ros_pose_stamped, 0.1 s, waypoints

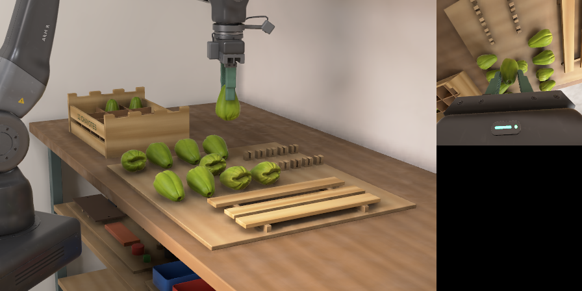R 456 -329 184, 0 0 -100, -81 -58 0, 36. Camera -1004 -939 505, 88 38 -27, 40 -92 1
pose: {position: {x: 0.4557, y: -0.3286, z: 0.1845}, orientation: {x: 0.889, y: -0.458, z: 0.000, w: 0.002}}
gripper: {position: 0.0358}

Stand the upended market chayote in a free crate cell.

pose: {position: {x: 0.4844, y: -0.2430, z: 0.1870}, orientation: {x: 0.828, y: -0.561, z: 0.000, w: 0.001}}
gripper: {position: 0.0316}
